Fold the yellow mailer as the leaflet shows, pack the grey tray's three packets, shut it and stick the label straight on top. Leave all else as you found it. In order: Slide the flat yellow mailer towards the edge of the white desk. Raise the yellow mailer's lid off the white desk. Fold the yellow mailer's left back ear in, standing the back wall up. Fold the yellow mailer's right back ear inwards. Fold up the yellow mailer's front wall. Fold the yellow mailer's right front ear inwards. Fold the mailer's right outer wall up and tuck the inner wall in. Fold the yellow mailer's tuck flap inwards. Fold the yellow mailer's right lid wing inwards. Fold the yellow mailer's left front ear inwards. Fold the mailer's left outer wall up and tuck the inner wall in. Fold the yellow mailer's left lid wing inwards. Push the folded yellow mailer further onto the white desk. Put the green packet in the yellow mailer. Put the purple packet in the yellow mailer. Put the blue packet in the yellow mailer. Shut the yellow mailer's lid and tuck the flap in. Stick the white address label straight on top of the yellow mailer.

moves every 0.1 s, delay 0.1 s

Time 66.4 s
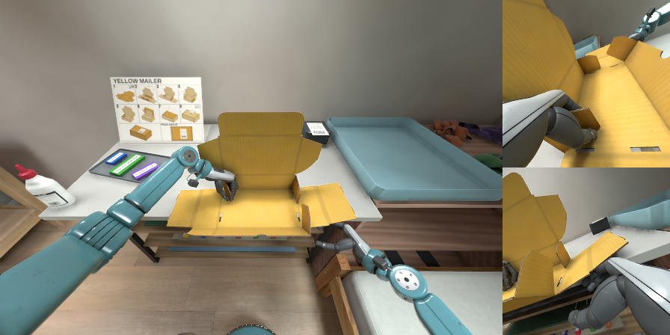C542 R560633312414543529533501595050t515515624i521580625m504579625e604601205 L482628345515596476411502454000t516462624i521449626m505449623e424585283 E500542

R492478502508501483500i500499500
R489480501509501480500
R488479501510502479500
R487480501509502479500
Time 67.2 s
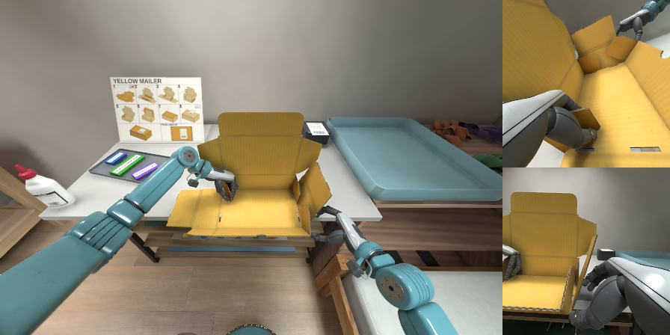C542 R551620312440567543529468590050t515514624i521580625m504579625e585608199 L482628345515596476411502454000t516462624i521449626m505448623e424585283 E500542

R493486515508503496500
R495476519512504494500
R495475516515503493500
R495480509516501491500t503502500
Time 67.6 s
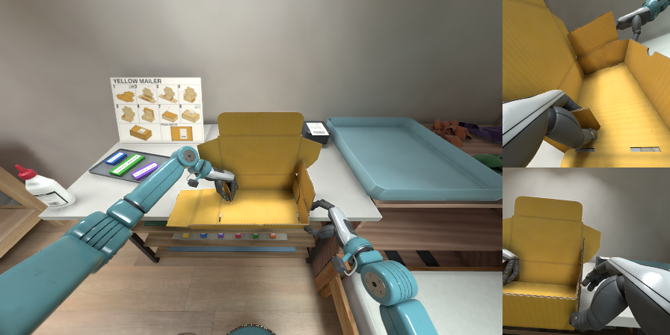C542 R548615317446566553531457585052t513512624i521579625m504579625e577611202 L481628345515596476411502454000t516462624i521449626m505448623e424585283 E500542

R493488504514497489500t503503500i501501501
R492493502511494486500t503504500
R491498502507489484500t502505500i500498500m500499500
R490501503505484483500t502509500i500494500m500498500
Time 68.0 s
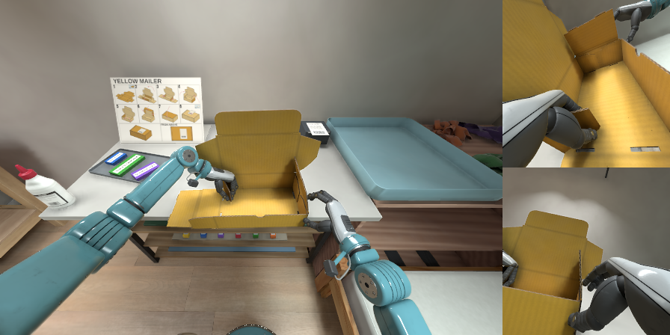C542 R546608319456562564517435574054t514511624i520581626m504579625e582611203 L481628345515596476411502454000t516462624i521449626m505449622e423585283 E500542

R489504503503481483500
R490505503501479484500
R491506503499478485500t501508499i501495499m500498499
R493507503497478485500t501507499i501495499m500498500
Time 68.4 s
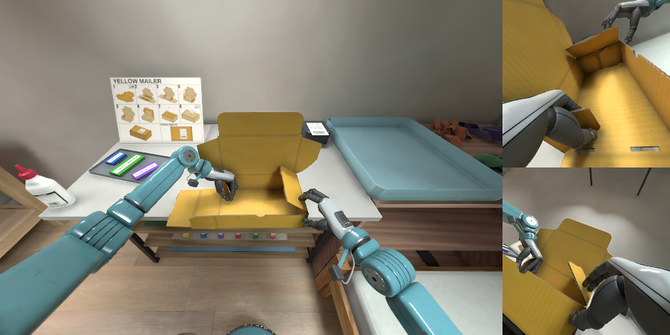C542 R542609319456569557486432572049t514514625i520578626m504578625e600605212 L481628345514596476411502454000t516462624i521449626m505449623e424585284 E500542

R495508504494480485500t501505499i501497499
R496508504491482484500t501501500i501498500
R497510504489485481500
R498513505488489479500t500499500i500501500m500500501
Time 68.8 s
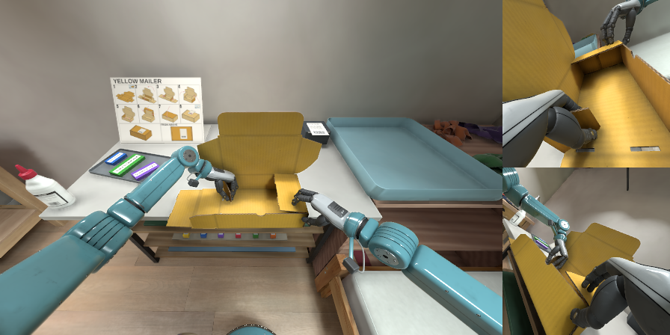C542 R540611318460584537448446566042t515518624i521574625m504577625e623585236 L482628345514596476411502454000t516462624i521449626m505449623e424585284 E500542

R500513504485496481500t500498500
R502511504483501483500i500502500
R505511504484499484500m500499500
R508510504488494485500t500497501i500504501m500501500
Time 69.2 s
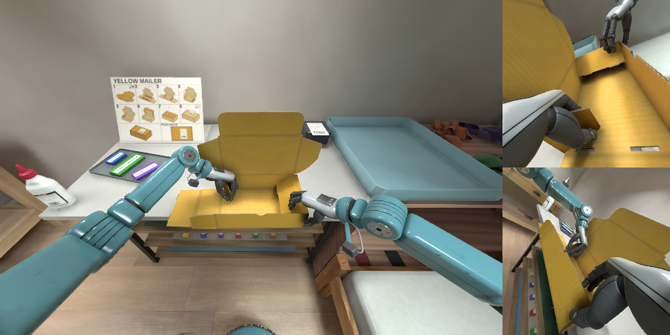C542 R541615319480596519434472570045t516517624i521575625m504578626e621584246 L482628345514596476411502454000t516462624i521448626m505449623e424585284 E500542

R508508505493486489500m500501499
R506505506496480494500
R504504507498476497500i500501500
R502503508499475498500m499498500
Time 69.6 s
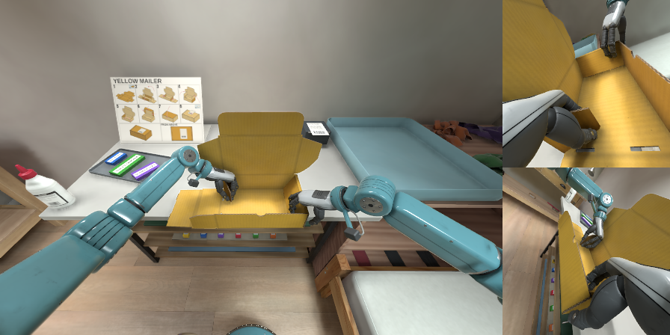C542 R544618319494600506419491559051t515514625i521579626m505581625e619581255 L482628345514596476411502454000t516462624i521448626m505449623e424585284 E500542

R499501508499475499500
R497500508499475500500m499498500
R495500509499474500500
R494500509499476500500
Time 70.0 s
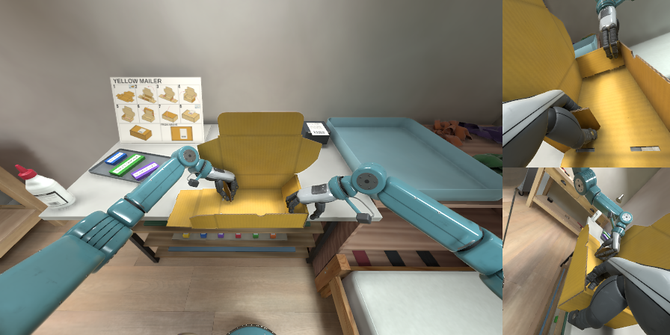C542 R544618321494600503404493525051t516514625i521579626m504580625e616579263 L482628345514596476411502454000t516462624i521448626m505449623e424585284 E500542

R496500507499485500500
Rm500499501
hold
hold
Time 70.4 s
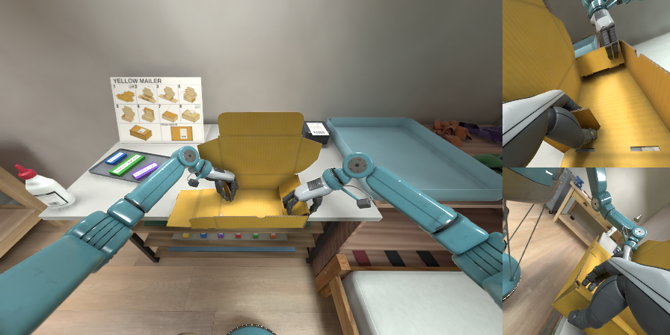C542 R542618323493600500400493502051t516514625i521579626m503579625e610579269 L482628345514596476411502454000t516462624i521448626m505449623e424585284 E500542

Rm501499500
Rt500505500i500495500
R499503502
R499503502500499499500t500505500i500498500
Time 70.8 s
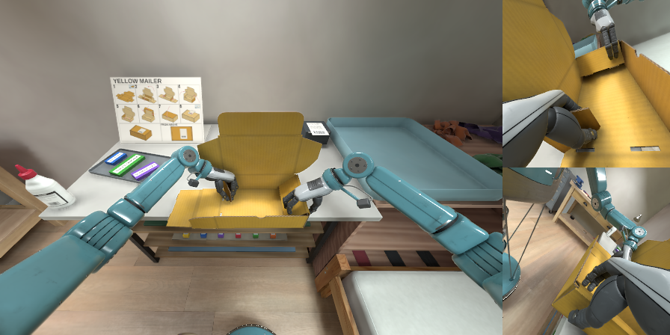C542 R542618323493600500400493503046t516517625i521577626m504579625e610579269 L482628345514596476411502454000t516462624i521448626m505449623e424585284 E500542

R499503501t499505500i500501500
R500503501500500499500t499505500i500501500
R500504502499500498500t500505500
R500505502t501506498i500494499m500497499
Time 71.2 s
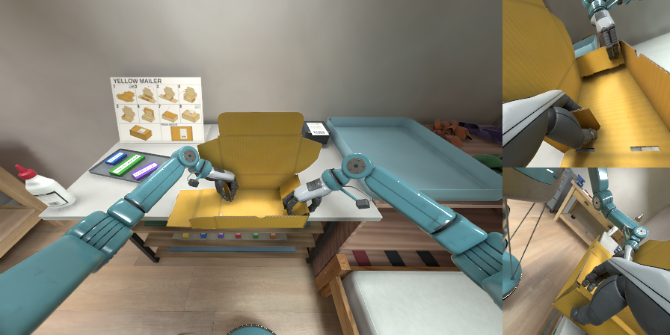C542 R542619323495600500400495502042t515522625i521578626m504578625e610579269 L482628345514596476411502454000t516462624i521448626m505449623e424585284 E500542

R499505502500500497500i500493499
R500506502500500496500t500506498i500492499m500496499
R501505502500500496500t500507499
R501506502499500497500t500507499
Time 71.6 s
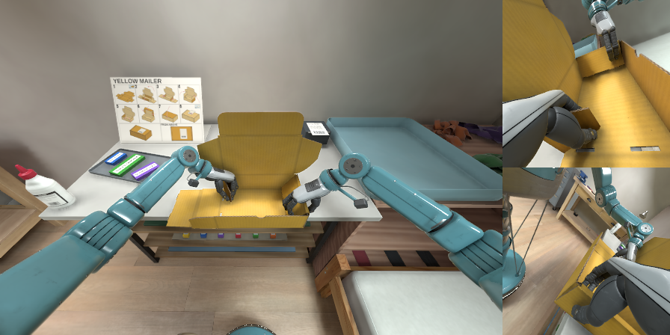C542 R542620323499600500400499502035t515524623i521573625m504575624e609579270 L482628345514596476411502454000t516462624i521448626m505449623e424585284 E500542

R502506502499500498500t501508499i500495499m500498500
R502506502500500499500t501508499i500494499m500498500
R503506501t501508499i500493499m500497500
R503506501500500501500t501509499i500492499m500497500
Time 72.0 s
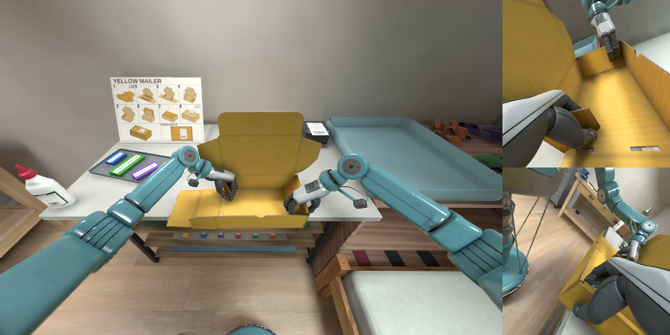C542 R543621323501600500400501502028t516529623i521570625m504573624e609579270 L482628345514596476411502454000t516462624i521448626m505449623e424585284 E500542

R503505502500500502500t501509498i500492499m500497500
R503504502499500504500t501510498i500492499m500496500
R504504502499500505500t501510497i499489497m500496499
R504504501500500506500t500511497i499488497m500495499
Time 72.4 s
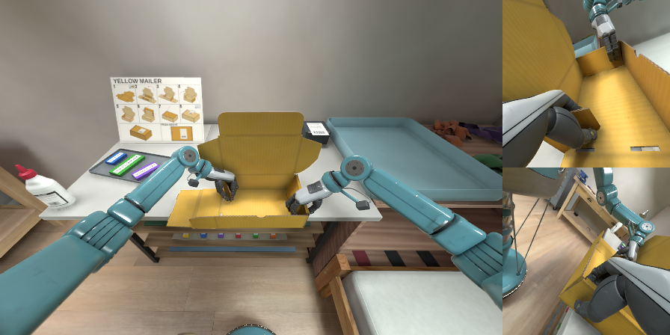C542 R545622323496600500400496502022t516533623i521569625m505570625e611580269 L482628345514596476411502454000t516462624i521448626m505449623e424585284 E500542

R504503501500500507500t501511497i499486496m500494498
R504503502500500508500t501512497i500485496m500493498
R504502502500500509500
R503501502500500509500t501512496i500484495
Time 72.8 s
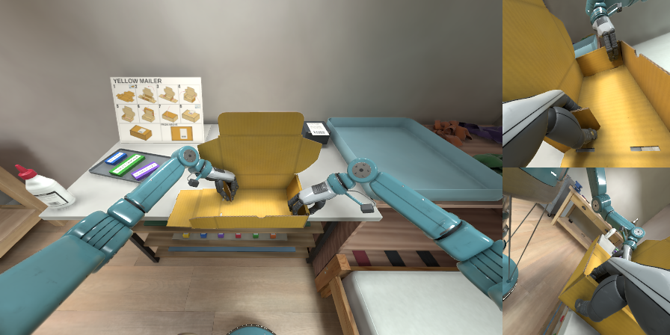C542 R545622323485599501401485502018t516536622i521568625m504569625e612581265 L482628345514596476411502454000t516462624i521448626m505449623e424585284 E500542

R502501502500500508500t501513496i499483495m500492498
R501500502500500508500t501513496i499484495m500493498
R501499502500500508500t501514495i499485495m500494498
R500499502500500506500t502515495i500486495m500495498
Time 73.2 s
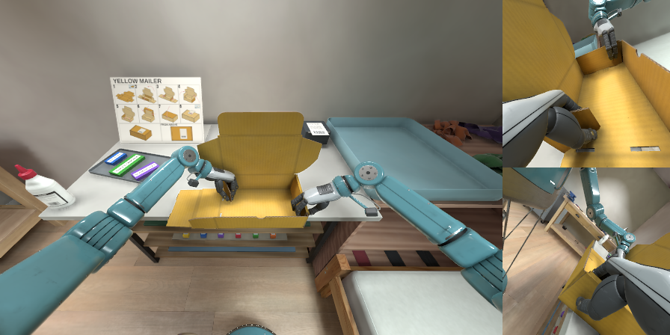C542 R546622323474596501404474502007t516539622i521560624m504562623e612583263 L481628345514596476411502454000t516462624i521448626m505449623e424585284 E500542

Rt502516494i500487495m500496499
Rt502517494m500496499
R498499502500500501500t502518493i499485495m500495499
Rt502520492i499484494m500494498
R498500502500500499500t502521491i498483493m500493497
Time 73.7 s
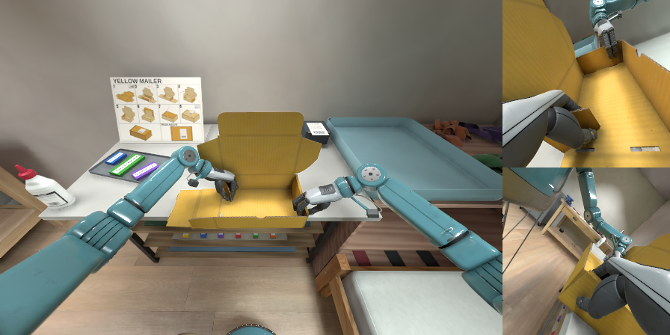C542 R546622323471596501404471502006t516540622i522560624m504561623e612584262 L481628345514596476411502454000t516462624i521449626m505449623e424585283 E500542

R496504502499500493500t502523490i498482492m500492497
R494508502499500487500
R493512502499500483500t503524489i500481492
R494516502499500483500
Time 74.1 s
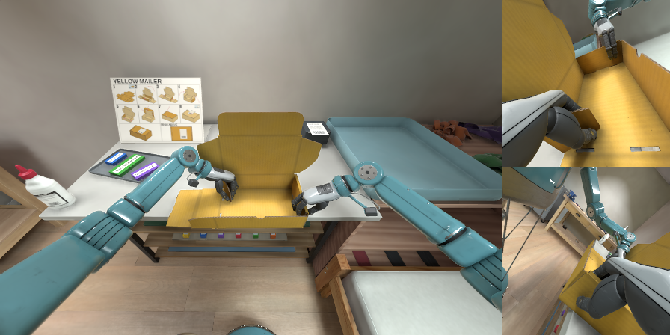C542 R546622324480598501402480502005t516540622i520559624m504560623e612582265 L481628345514596476411502454000t516462624i521448626m505449623e424585284 E500542

R495517502499500487500t504527486
R496518502499500491500
hold
hold
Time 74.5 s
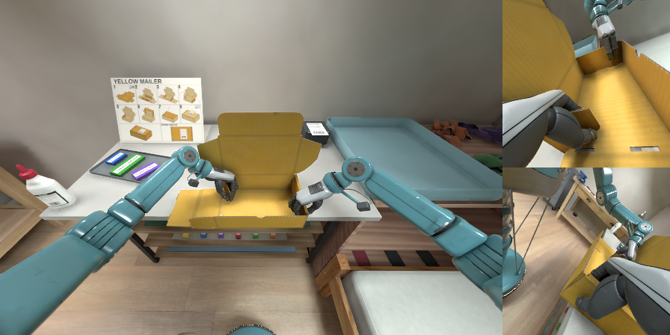C542 R545622324498600501400498502005t517538622i522557624m504558622e610580269 L481628346514596476411502454000t515462624i521448626m505448623e424585284 E500542

R498517501
hold
hold
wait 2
R499508503499500499500t501515495i499492497m500498500
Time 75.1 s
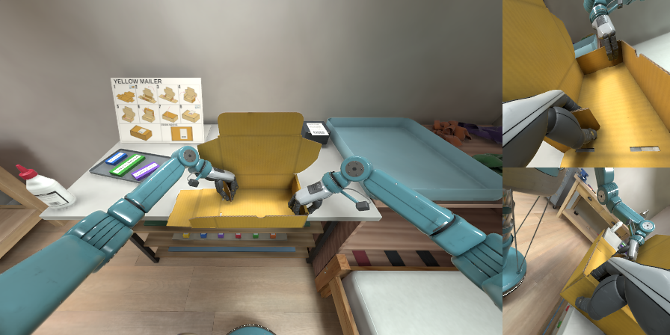C542 R545622324499600501400499502005t516538622i522557623m504558622e610580269 L481628346514596476411502454000t515462624i521448626m505449623e424585284 E500542

R498512502t500499500i500499500m500499500
R497510502499500499500i500501500m500501500
R498504502t500499500i500502500m500502500
R500487503499501504500t500500499i500503500m500503500
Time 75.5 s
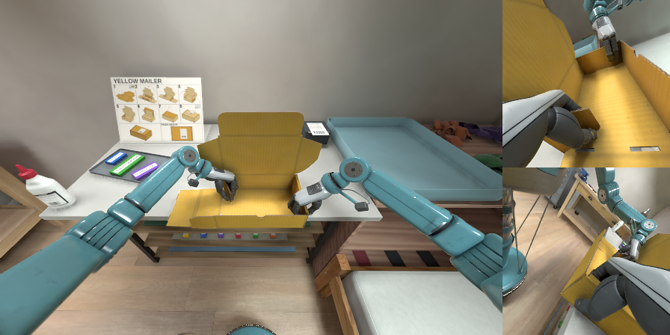C542 R545623324499600501400499502009t516535623i522557624m504559622e610580269 L482628345514596476411502454000t515462624i521448626m505449623e424585284 E500542

R501473505500502510500t500499499i500503500m500503500
R502466512500502511500t499492500i500508501m500508501
R504467518500502509500t499489501i500509501m500508502
R508477524t499491501
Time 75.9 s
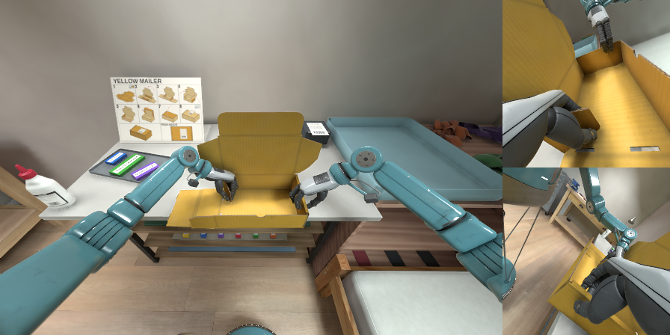C542 R545610327486599501401486505024t516527623i522565624m504566623e611578270 L482628345514596476411502454000t515462624i521448626m505449623e424585284 E500542

R511488527t499496501i500504501m500503502
R509499521t500499501m500502501
R506506511500500500500i499502501
R503509505
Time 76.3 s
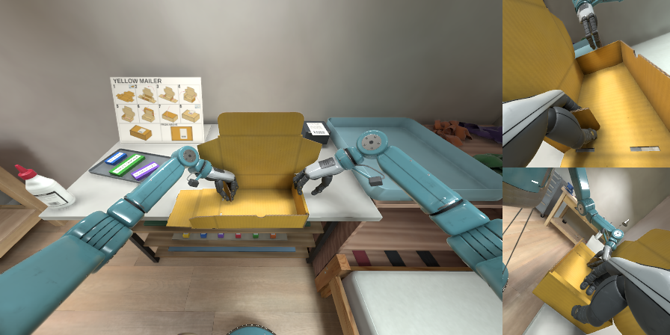C542 R549607335485599501401485505032t515523624i522570625m504570625e609575274 L482628345514596476411502454000t516462624i521448626m505449623e424585283 E500542

R501510503
R499510502
R500512502m500501501
R500512502
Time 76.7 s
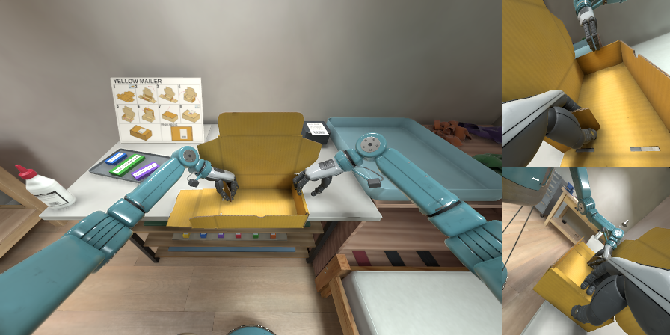C542 R549609336483599502402483505032t515523624i521571626m504569623e608577274 L482628345514596476411502454000t515462624i521448626m505449623e424585284 E500542

R501512502m500502503
Rm500502503
hold
Ri501499499m500503503
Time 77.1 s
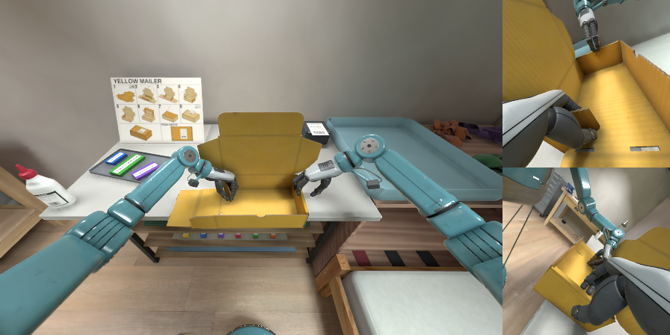C542 R549610336483599502402483505032t515523624i521571626m504569624e608577274 L482628345514596476411502454000t515462624i521448626m505449623e424585284 E500542

hold
Rm499503503
R501497502t500495500i500505500m499507502
R501478503t500489500i500512500m500513500
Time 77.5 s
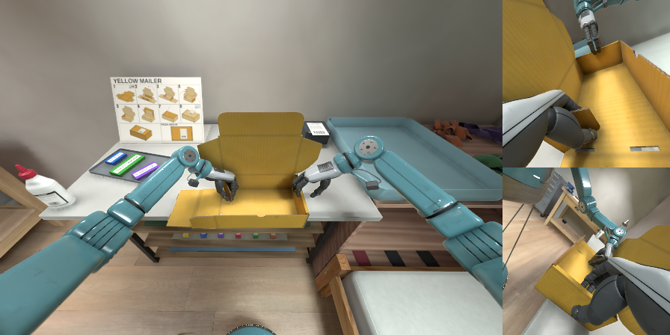C542 R549610335484599501401484505036t515522624i522573625m504574627e608577273 L482628345514596476411502454000t516462624i521448626m505449623e424585284 E500542

R502465505500501502500t500484500i500518500m500517499
R503463506499501506500t500482500i500518500m500515498
R506467508499502512500t500482500i499516500m500514498
R510473510499504519500t500483500i499515500m500514499
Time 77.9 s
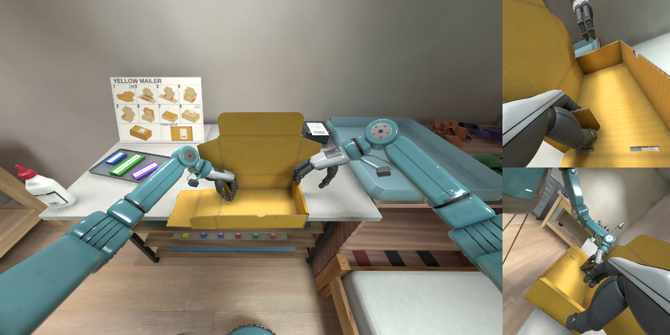C542 R550595337475597501403475507077t515502625i521594625m504594626e609573275 L482628345514596476411502454000t516462624i521448626m505449623e424585284 E500542

R512478512499506524500t500486498i500511499m500513499
R511482513499506526500i500506499e502509492
R509483514499506527500t500496499e498510494
R508483516498507526500
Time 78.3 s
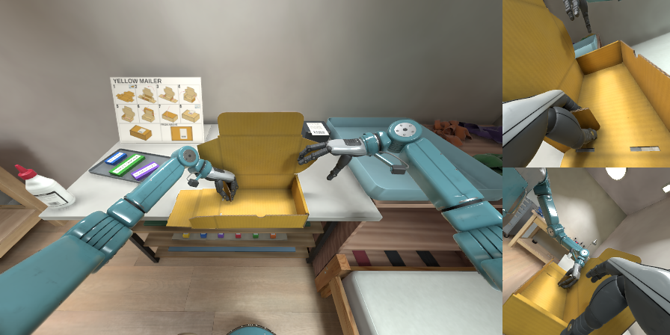C542 R554585342442581504420442515096t515489623i521605624m504606625e610576272 L482628345514596476411502454000t515462624i521448626m505449623e424585283 E500542

R505482518497508522500i500501500
R502480520495509517500
R499478523490511513500
R497477528485513510500
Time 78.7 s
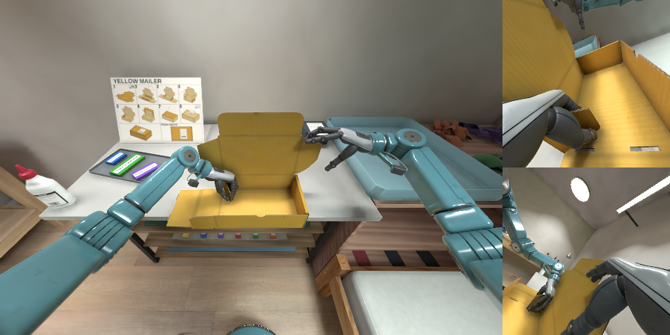C542 R554577348424565507439426527096t515488623i521606624m504606625e607579273 L482628345514596476411502454000t515462624i521448626m505449623e424585284 E500542

R495478531481514510500
R493479531480515511500
R493484526483513510500
R493491519489509508500
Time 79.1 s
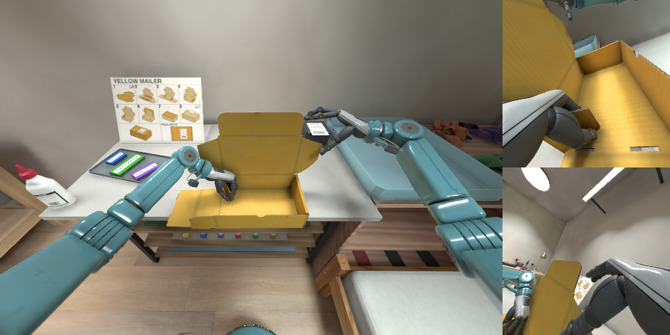C542 R552566361416553507461430560096t515488623i521605624m504606625e604576277 L482628345514596476411502454000t515462624i521448626m505449623e424585284 E500542

R485496512494505505500
R470499506e495503502
R456501502
R448501502
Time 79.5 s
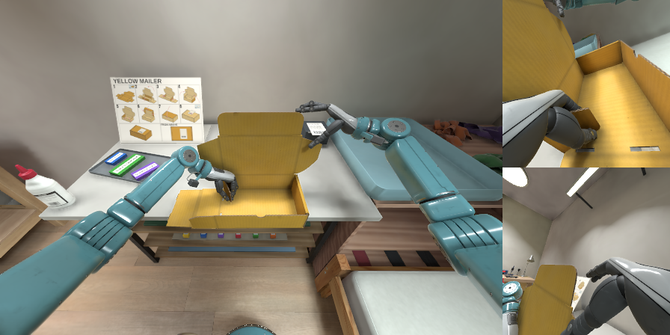C542 R543564363414550508467432565096t515488623i521605624m504606625e603576278 L482628345514596476411502454000t515462624i521448626m505449623e424585283 E500542

R457501502
R478501502
hold
R500502502
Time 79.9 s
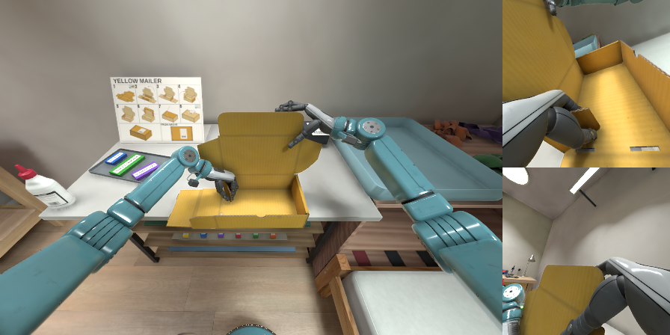C542 R529564363414550508467431565096t515488623i521605624m504606625e598578280 L482628345514596476411502454000t515462624i521448626m505449623e424585284 E500542

hold
R500502502501500500500
R502502502506496499500
R504503501512492498500
R504502500516491499500
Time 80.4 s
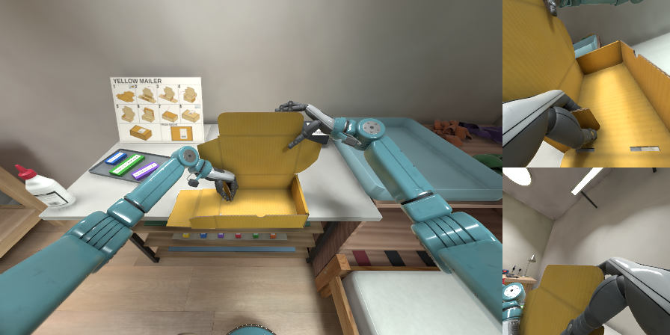C542 R529564363414550508464428559096t515488623i521605624m504606625e595579281 L482628345514596476411502454000t516462624i521448626m505449623e424585284 E500542

R503503499516491499500
R503503498516491498500
R503503497515491498500
R503503497515491498500
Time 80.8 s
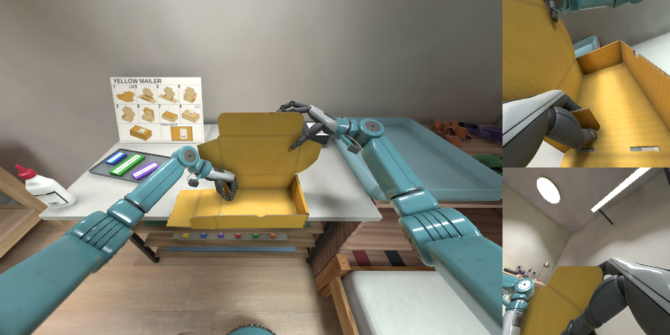C542 R531565362414550509457418538096t515488623i521605624m504606625e592579284 L482628345514596476411502454000t515462624i521448626m505449623e424585283 E500542

R502503497515492498500
R502503497515492498500
R503503497516492498500
R503505496516492498500t496499499
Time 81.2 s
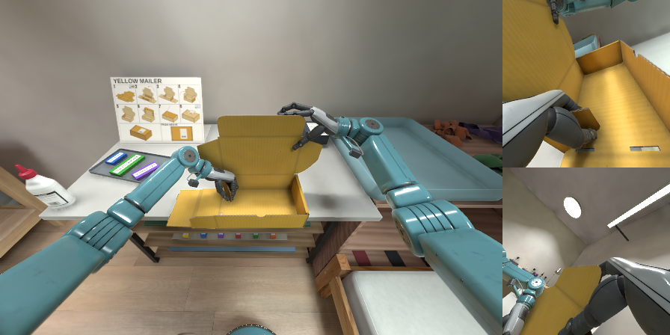C542 R532565359414550509451413510096t519489624i521606624m504606625e588575287 L482628345514596476411502454000t515461624i521448626m505448623e424585284 E500542

R503506495516492498500t493498499
R503509494517492498500t491497498i501500500
R503512494518492498500t490496498
R503516495518492497500t489494497
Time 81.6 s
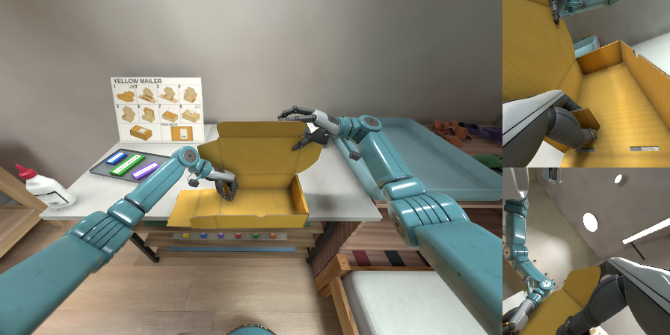C542 R532567356414550511449415485096t521492624i520607624m504606625e586573289 L482628345514596476411502454000t515461624i521448626m505448623e424585284 E500542

R502519495516493497500t490492497i502499501
R502526494511496498500t490491497e503507495
R502532492505500499500t489491496e507517488
R501534494498504500500t489492496i503495502e508523483
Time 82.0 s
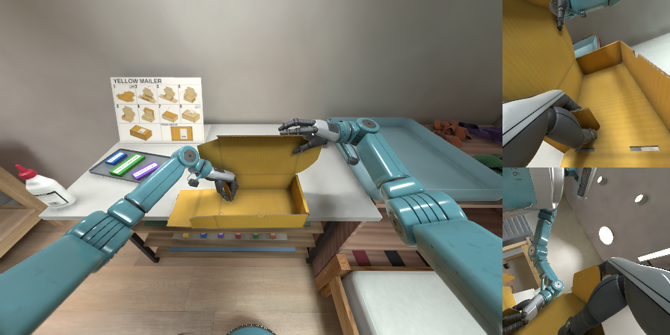C542 R533572353415550514448421467096t518491624i520609623m504606625e586574289 L482628345514596476411502454000t516461624i521448626m505449623e424585284 E500542

R501532496492507501500t492494496i503493503
R500529498488509502500i502491504
R500526500486510502500t504502501i501491503m501498501
R499524504488509502500t507504503i500492503
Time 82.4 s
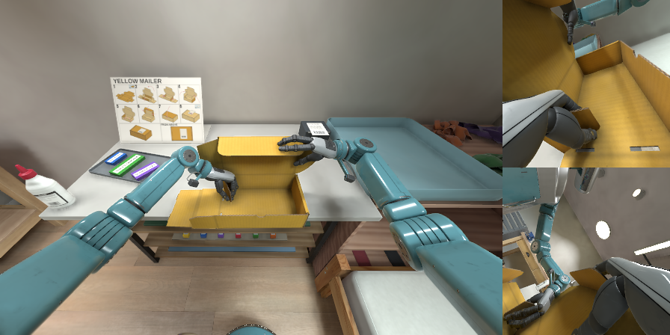C542 R533584350415550517448418478096t507483620i523608623m504610624e589584281 L482628345514596476411502454000t516461624i521448626m505449623e424585284 E500542

R499523509492507501500t507505503i499494502m501494502
R499519513t504503502i499497501m500491502
R499514514498502498500i499501500m500488503
R499509511i499504499m500485504
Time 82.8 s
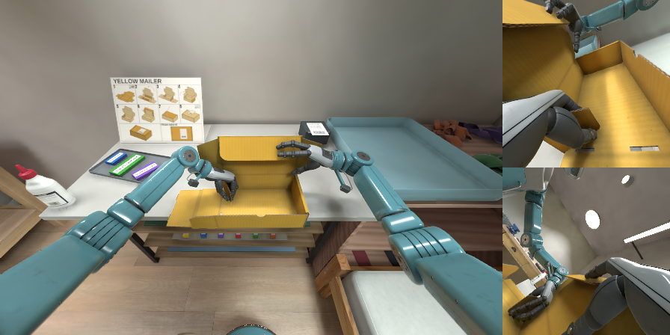C542 R533591352415548520449414492096t514487623i522601626m505616623e588587279 L482628345514596476411502454000t516461624i521448626m505448623e424585284 E500542

R499506507i499505498m500484503
Rm500484503
Rm499485502
R500505503498501499500
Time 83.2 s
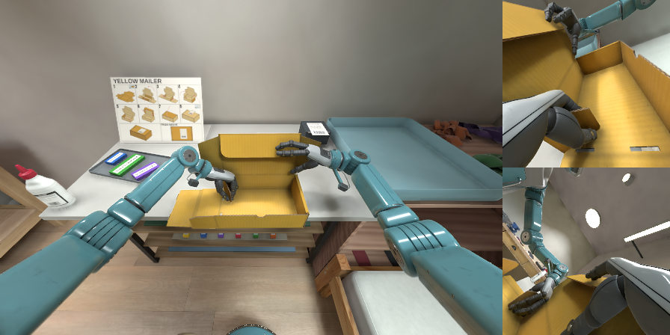C542 R533592354415549520449415492096t515488623i521603625m505609625e587586281 L482628345514596476411502454000t516462624i521448626m505449623e424585284 E500542

R500505503m499488502
hold
hold
Rm499493501
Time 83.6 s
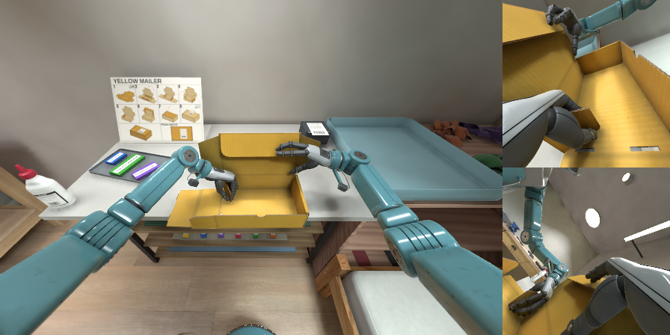C542 R533592354415549520449415492096t515488623i521602625m504603626e587586281 L482628345514596476411502454000t516462624i521448626m505449623e424585284 E500542

Rm499494500
R512504502t500505501i500497500m500494499
R533504500t500511501i500491500m500491499
R548503500t500512501i500492499m500502499
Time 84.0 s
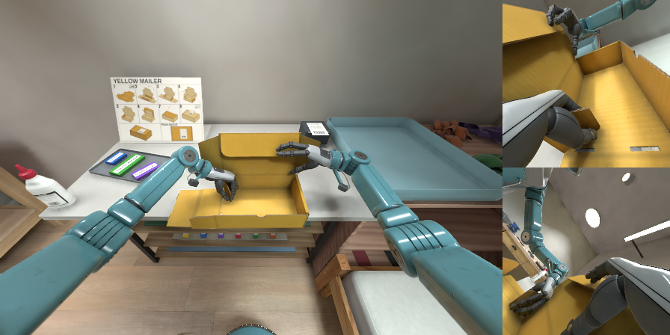C542 R534592354415549520448415492096t515489623i521601626m504602626e587586281 L482628345515596476411502454000t516462624i521448626m505449623e424584284 E500542

R549502500t500513501i500494499
R544502501498501498500t500505500i500499499
R539503502497502496500t500505500i500496500
R536503503495504492500t500503500
